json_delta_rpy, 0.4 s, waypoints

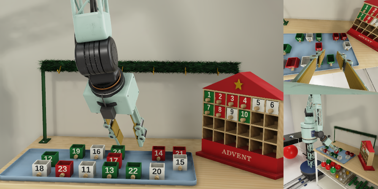R 710 -106 130, 18 65 -74, 97 -25 2, 54. Base. Camera 796 -1362 448, -4 99 -15, 100 4 1

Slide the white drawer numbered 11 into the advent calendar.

{"arm": {"position": {"x": -127.2, "y": -40.8, "z": -41.7}, "rotation": {"roll": -0.3, "pitch": 1.0, "yaw": 13.6}}, "base": {"forward": 0.0, "left": -0.2, "turn_left": 0.0}}
